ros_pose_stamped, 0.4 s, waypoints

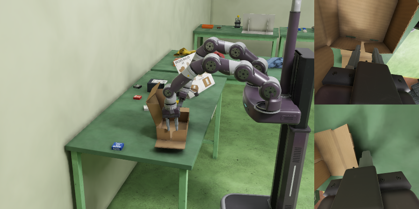R 532 -296 25, 25 15 -96, -4 -99 -17, 0. L 547 131 85, -10 0 -99, -99 4 10, 35. Base. Camera 441 1928 965, 10 -92 -38, -99 -11 0
right_pose: {position: {x: 0.5321, y: -0.2962, z: 0.0249}, orientation: {x: -0.989, y: 0.029, z: -0.122, w: 0.080}}
right_gripper: {position: 0.0000}
left_pose: {position: {x: 0.5472, y: 0.1312, z: 0.0846}, orientation: {x: 0.691, y: -0.721, z: -0.035, w: 0.036}}
left_gripper: {position: 0.0352}
base: {forward: 0.0000, left: 0.0000, turn_left: 0.000}

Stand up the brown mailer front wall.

right_pose: {position: {x: 0.5397, y: -0.2623, z: 0.0448}, orientation: {x: -0.989, y: 0.029, z: -0.122, w: 0.077}}
left_pose: {position: {x: 0.5436, y: 0.1316, z: 0.0747}, orientation: {x: 0.690, y: -0.719, z: -0.056, w: 0.055}}
left_gripper: {position: 0.0292}
base: {forward: -0.0001, left: 0.0000, turn_left: 0.000}
